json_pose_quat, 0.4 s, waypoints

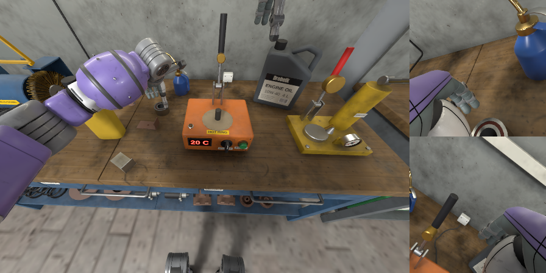R 553 -106 1092, 0 0 -100, 100 0 0, 96, tips 15 -12 123, 21 106 124, 4 106 125, -13 107 122. L 660 210 820, 0 0 -100, -76 -65 0, 81, tips 15 1 124, 21 -94 125, 4 -95 125, -12 -95 122. Camera 197 4 1165, 63 3 -78, 5 -100 0
{"right": {"position": [0.553, -0.106, 1.092], "rotation": [0.000, 0.707, 0.707, 0.000], "gripper": 0.096, "thumb": [0.015, -0.012, 0.123], "index": [0.021, 0.106, 0.124], "middle": [0.004, 0.106, 0.125], "ring": [-0.013, 0.107, 0.122]}, "left": {"position": [0.660, 0.210, 0.820], "rotation": [0.001, -0.907, 0.421, 0.001], "gripper": 0.081, "thumb": [0.015, 0.001, 0.124], "index": [0.021, -0.094, 0.125], "middle": [0.004, -0.095, 0.125], "ring": [-0.012, -0.095, 0.122]}}

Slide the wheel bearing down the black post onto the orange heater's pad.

{"right": {"position": [0.553, -0.105, 1.092]}, "left": {"position": [0.660, 0.210, 0.783], "rotation": [0.002, -0.907, 0.422, 0.002], "gripper": 0.080, "ring": [-0.012, -0.096, 0.122]}}
